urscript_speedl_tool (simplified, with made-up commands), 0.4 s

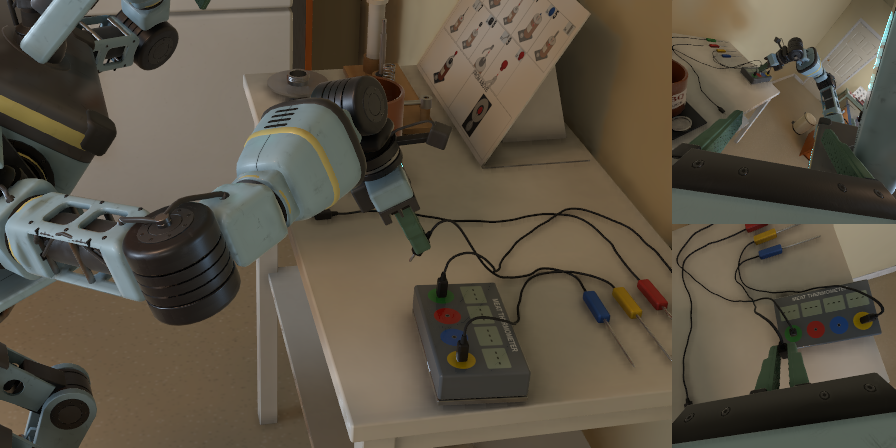R 125 737 1176, 45 89 6, 13 0 -99, 12. L -229 555 1549, 45 31 -84, -75 -38 -54, 110. Camera 864, 1 52 85, 100 -3 0

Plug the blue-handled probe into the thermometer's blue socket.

right: speedl(in_tool([0.021, 0.163, 0.035, -0.02, 0.71, 0.03]), a=5)
right: rq_move(255)
left: speedl(in_tool([0.000, 0.000, 0.000, 0.00, 0.00, 0.00]), a=5)
left: rq_move(0)
